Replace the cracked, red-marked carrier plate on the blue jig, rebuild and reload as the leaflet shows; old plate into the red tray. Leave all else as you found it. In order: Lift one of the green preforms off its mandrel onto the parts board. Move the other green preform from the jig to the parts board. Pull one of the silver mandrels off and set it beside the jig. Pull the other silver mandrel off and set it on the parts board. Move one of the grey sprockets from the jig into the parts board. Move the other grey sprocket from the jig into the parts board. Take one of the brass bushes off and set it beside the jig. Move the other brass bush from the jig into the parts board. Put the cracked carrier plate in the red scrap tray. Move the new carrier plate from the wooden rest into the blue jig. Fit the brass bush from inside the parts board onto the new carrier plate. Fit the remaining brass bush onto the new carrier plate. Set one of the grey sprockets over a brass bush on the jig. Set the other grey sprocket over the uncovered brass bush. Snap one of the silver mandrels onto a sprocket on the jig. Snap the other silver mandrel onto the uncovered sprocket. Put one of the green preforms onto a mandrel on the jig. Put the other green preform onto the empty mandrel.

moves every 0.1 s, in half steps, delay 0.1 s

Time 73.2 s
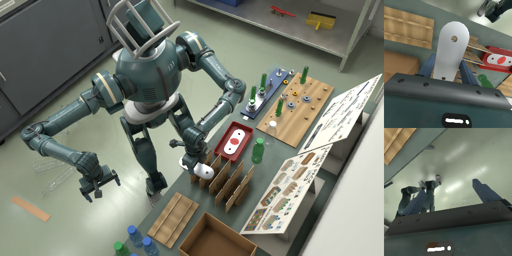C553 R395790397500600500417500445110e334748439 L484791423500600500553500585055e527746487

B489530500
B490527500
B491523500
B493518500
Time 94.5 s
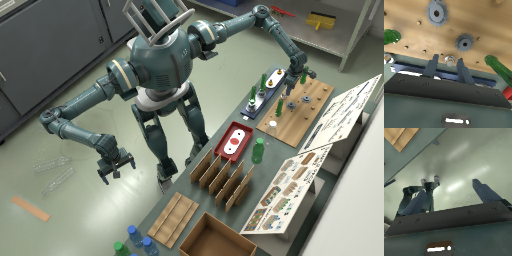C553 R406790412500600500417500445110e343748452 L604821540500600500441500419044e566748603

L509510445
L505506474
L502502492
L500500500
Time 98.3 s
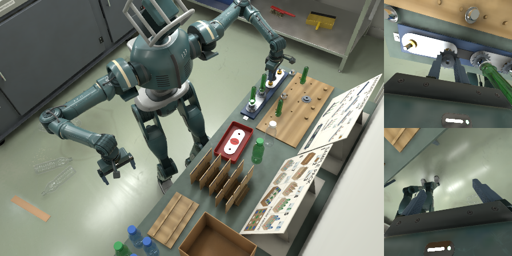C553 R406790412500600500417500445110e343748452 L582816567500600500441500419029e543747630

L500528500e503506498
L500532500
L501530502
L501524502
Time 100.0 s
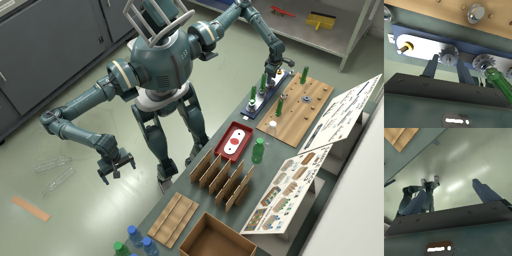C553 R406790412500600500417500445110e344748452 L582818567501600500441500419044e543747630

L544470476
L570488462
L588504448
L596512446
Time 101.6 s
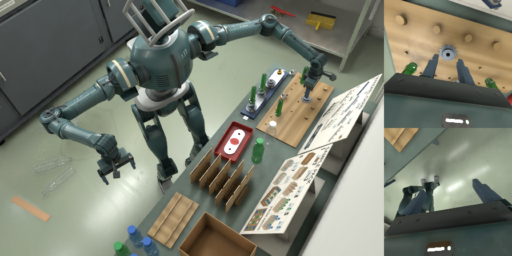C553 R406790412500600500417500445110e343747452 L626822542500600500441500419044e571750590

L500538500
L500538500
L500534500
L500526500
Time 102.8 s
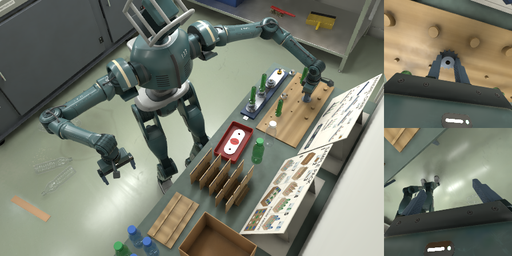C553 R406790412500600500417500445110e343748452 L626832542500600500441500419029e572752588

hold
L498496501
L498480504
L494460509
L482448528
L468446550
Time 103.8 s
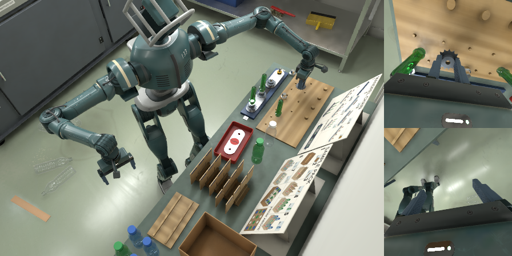C553 R406790412500600500417500445110e343748452 L616818558501600500441500419029e561748612

Re498500501 L445484586e437502576
L445486586e432508570
L445490583
L449494578
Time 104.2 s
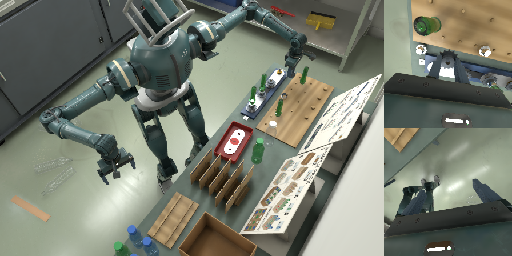C553 R406790412500600500417500445110e343747452 L606815574501600500441500419029e550748624

L462502561
L476508541
L486508520
hold
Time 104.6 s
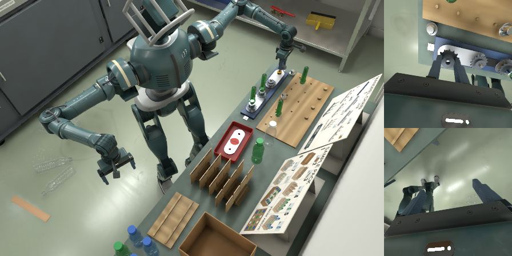C553 R406790412500600500417500445110e343747452 L598815587501600500441500419029e539747633

hold
hold
L500508500
L500518500
L500528500
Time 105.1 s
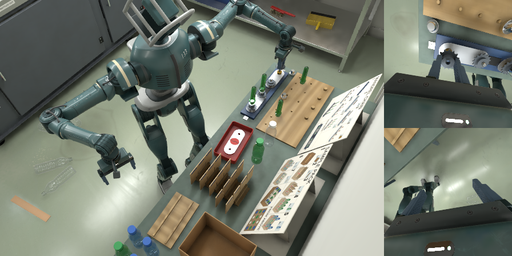C553 R406790412500600500417500445110e343747452 L597817588500600500441500419029e539747633

L500532500
L500532500
L500526500
L500514500
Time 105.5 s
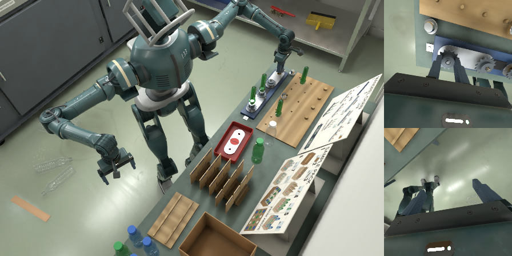C553 R406790412500600500417500445110e343747452 L597823588500600500441500419029e540747632

hold
hold
L500502500500502500515
hold
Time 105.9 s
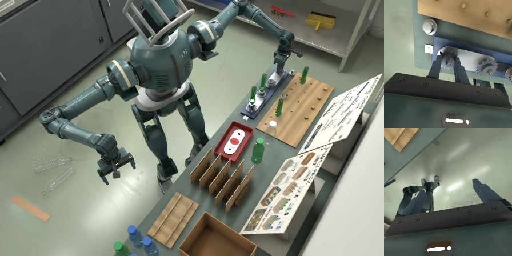C553 R406790412500600500417500445110e343747452 L597824588500600500441500419030e540747632

L500500500
hold
L500490500
L500470500
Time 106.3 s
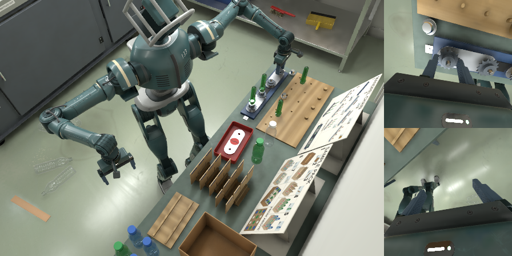C553 R406790412500600500417500445110e343747452 L597825588500600500441500420044e540747632

L501456497
L500456496
L500466481e506504499
L502482457e519508486
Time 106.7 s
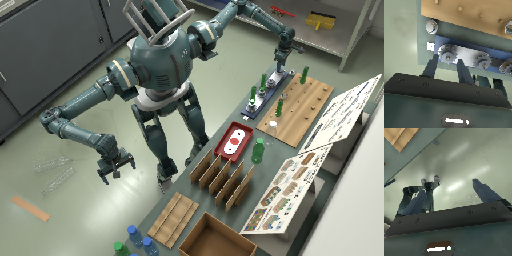C553 R406790412500600500417500445110e343747452 L597816587501600500441500419044e539747633

L501496429500500500490
L501510413
L500518404
L500522401
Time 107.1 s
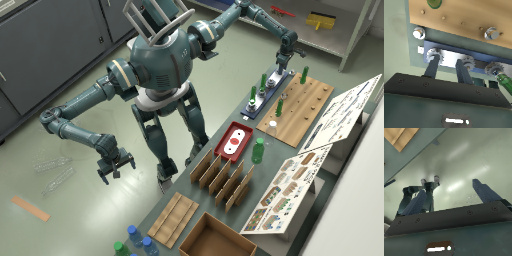C553 R406790412500600500417500445110e343747452 L598815575501600500441500419035e546747628

L500524404
L502524407
L500520420
L498514440
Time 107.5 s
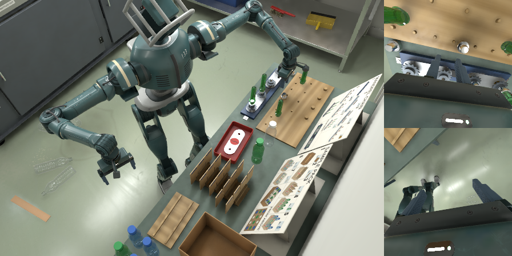C553 R406790412500600500417500445110e343747452 L597821552500600500441501419034e560748613

L500508465
L501504486
hold
hold
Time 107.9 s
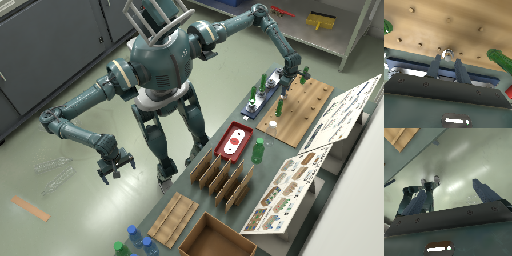C553 R406790412500600500417500445110e343747452 L597822546500600500441500419034e562748610

hold
L501514502
L501530502
L498538501
L500532500
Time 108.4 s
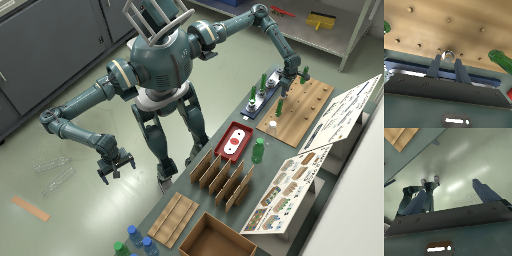C553 R406790412500600500417500445110e343747452 L597826546500600500441500419034e563748609

L500518500
hold
hold
L500500500500500500475
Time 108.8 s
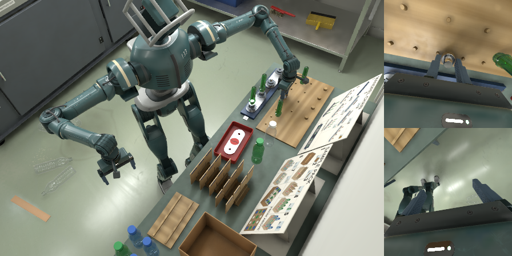C553 R406790412500600500417500445110e343747452 L597830546500600500441500419034e563749608

hold
hold
hold
hold
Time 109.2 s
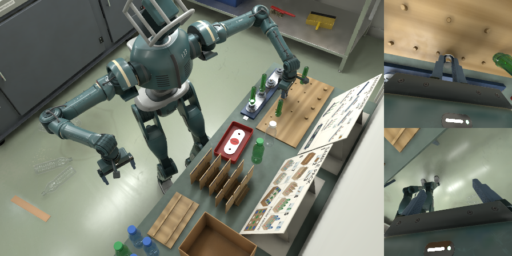C553 R406790412500600500417500445110e343747452 L597830546500600500441500419019e563749608

hold
L500498500
L498482501
L498460504
L489438513
L478426530
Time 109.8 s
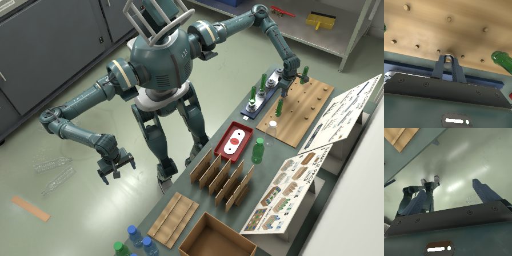C553 R406790412500600500417500445110e343747452 L597824547501600500441500419019e561748611

L467432549e454498559
L456448562e444504565
Re502504499 L451468570e436506565
L452482567e432502558
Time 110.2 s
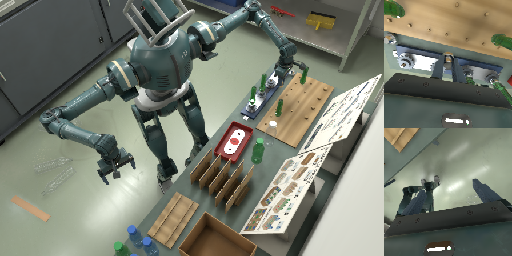C553 R406790412500600500417500445110e344748452 L591813556501600500441500419019e553748621

L461498552e448500541
L476510534
L491510515
hold
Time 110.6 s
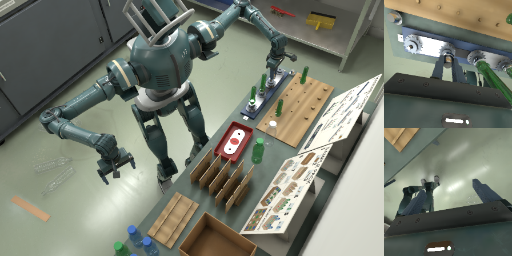C553 R406790412500600500417500445110e343747452 L583812567501600500441500419019e542748631

hold
hold
L500508500
L500516500
L500520500
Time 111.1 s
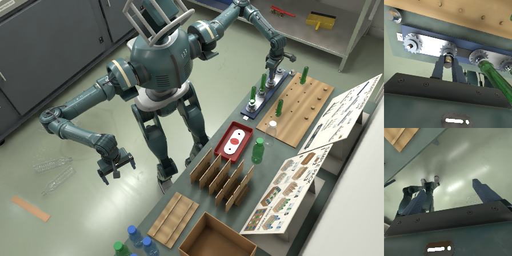C553 R406790412500600500417500445110e343747452 L583814567500600500441500419019e542748630

L500520500
L500518500
L500516500
L498510501
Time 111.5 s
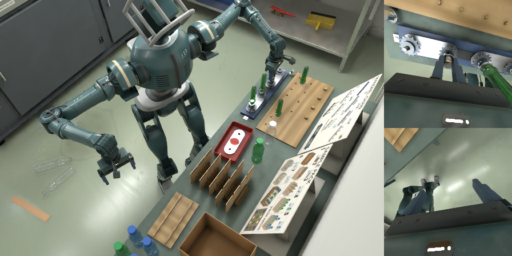C553 R406790412500600500417500445110e343747452 L583818567500600500441500419019e543748630

L498504501
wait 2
L500512500
L500520500
L501526502
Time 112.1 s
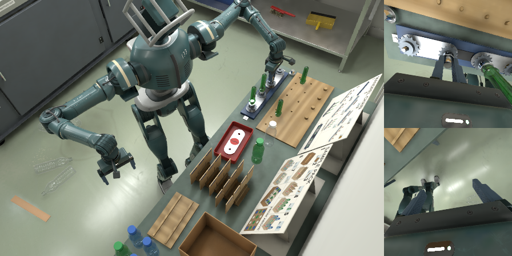C553 R406790412500600500417500445110e343747452 L582818567501600500441500419019e543747630

L501534502
hold
L499532503
L499524503
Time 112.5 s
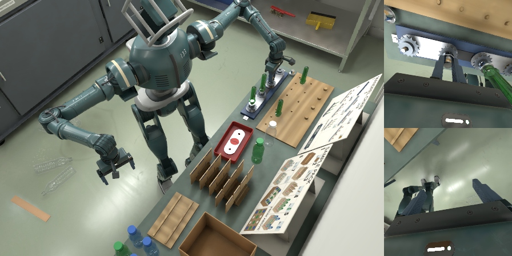C553 R405790412501600500417500445110e343747452 L582818567501600500441500419019e543747630

L499514503
L499506503
L501498502
L500496500
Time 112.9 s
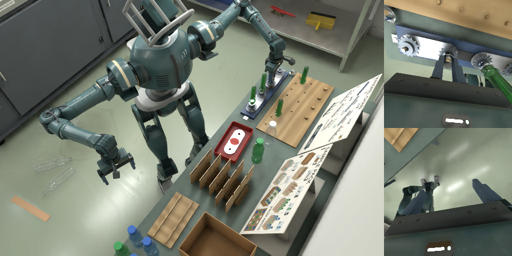C553 R406790412500600500417500445110e343748452 L583818567501600500441500419019e543747630

hold
hold
hold
L499496503501500502515
hold
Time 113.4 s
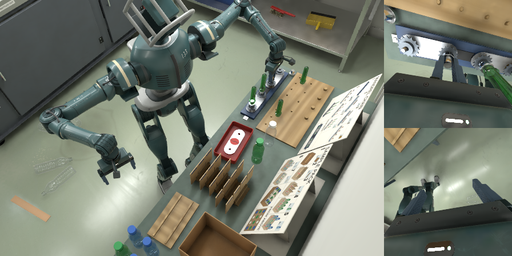C553 R406790412500600500417500445110e343748452 L583818567501600500441500419019e543747630

hold
hold
L501498497
L499482498e496510500
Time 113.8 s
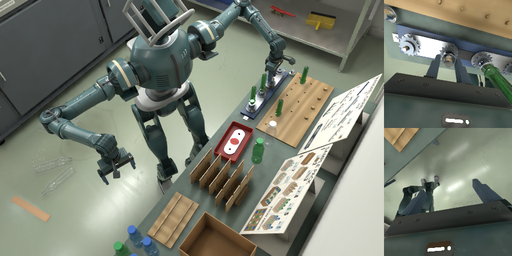C553 R406790412500600500417500445110e343747452 L582818568500600500441500419034e543747630

L500464500
L505458504
L513466511
L535486526
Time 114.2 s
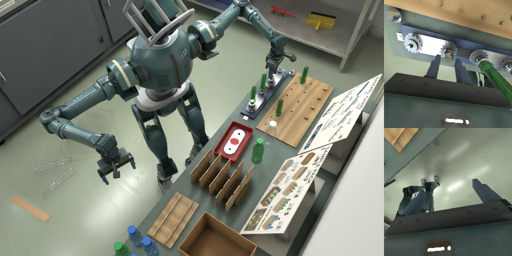C553 R406790412500600500417500445110e343747452 L583811568500600500441500419034e542748631

L555504539
L571518550
L578526555e511502491
L579532557e516504488
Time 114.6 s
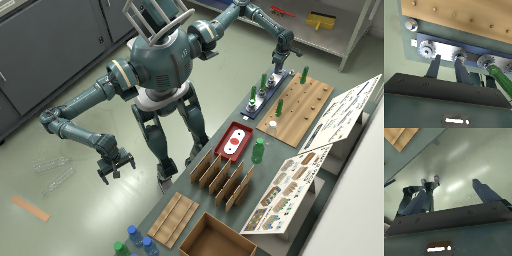C553 R406790412500600500417500445110e343747452 L595812576500600500441500419034e543748630

L578536555e520504483
L576540554e526506477
L571540550
L554536538
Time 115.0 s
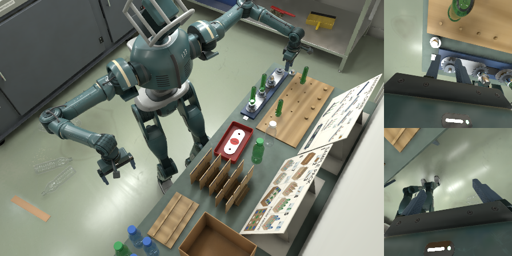C553 R406790412500600500417500445110e343747452 L611819588499600500441500419034e549749625

L532530522
L515518509
hold
hold
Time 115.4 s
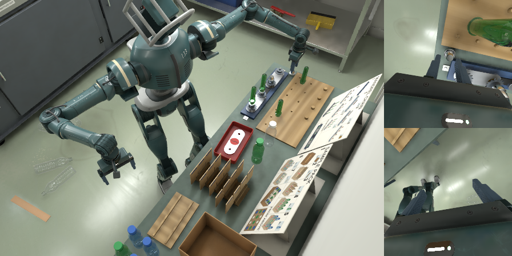C553 R406790412500600500417500445110e343747452 L617824592500600500441500419034e552749622

hold
hold
L499516494
L496532490
L498538492
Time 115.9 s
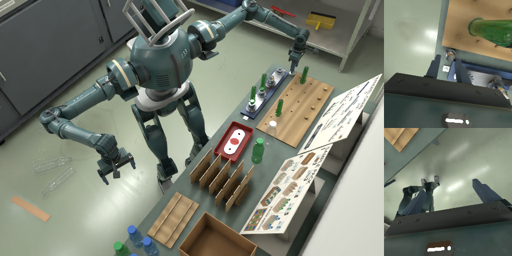C553 R406790412500600500417500445110e343747452 L617827591500600500441500419034e553749622

L498532497
L500520500
hold
hold
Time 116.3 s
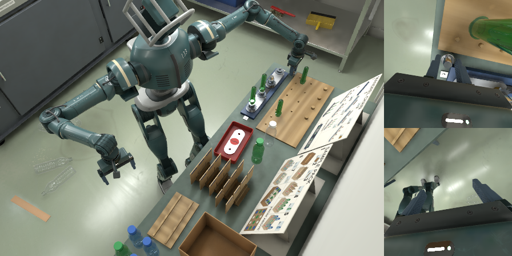C553 R406790412500600500417500445110e343747452 L617832591500600500441500419034e554749620

L500498500500500500475
hold
hold
hold
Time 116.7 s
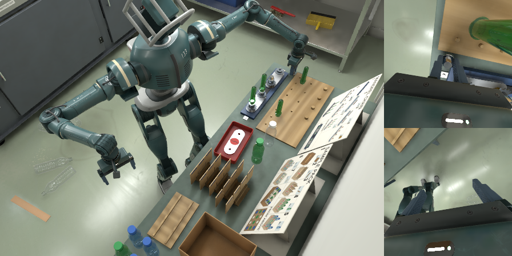C553 R406790412500600500417500445110e343747452 L617832591500600500441500419020e554749620

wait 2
L500498500
L500482500
L499460498
L496434498
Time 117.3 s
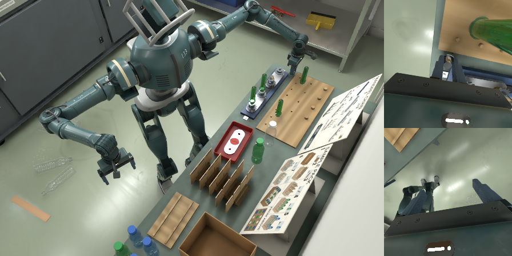C553 R406790412500600500417500445110e343747452 L617830591500600500441500419019e553749621

L487420498
L469424495
L449438494e458504535
L431460491
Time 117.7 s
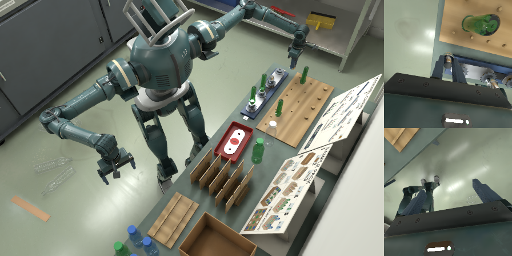C553 R406790412500600500417500445110e343747452 L614816590500600500441500419019e549748625

L424480488
L437498489
L458508493498500501500
L480510498
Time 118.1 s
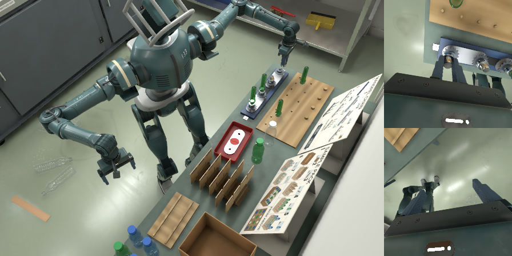C553 R406790412500600500417500445110e343748452 L599811588500600500441501419019e538748633

hold
hold
hold
L501508497
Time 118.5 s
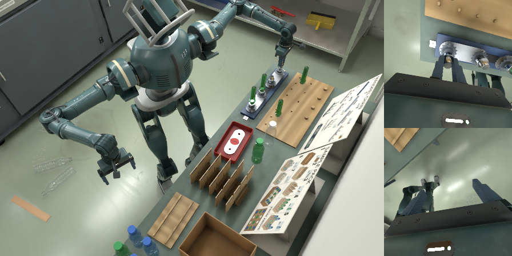C553 R406790412500600500417500445110e343748452 L597812588500600500441500419019e538748633

L502516496
L503520498
L502518499
L500518500
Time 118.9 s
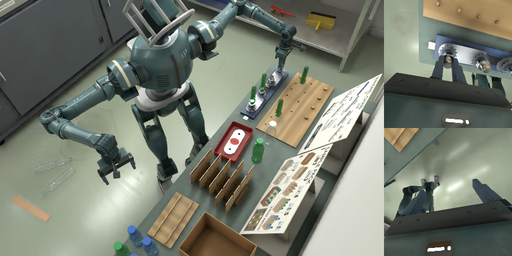C553 R406790412500600500417500445110e343748452 L598816587500600500441500419019e539748633

L500518500
hold
L500504500
hold
hold
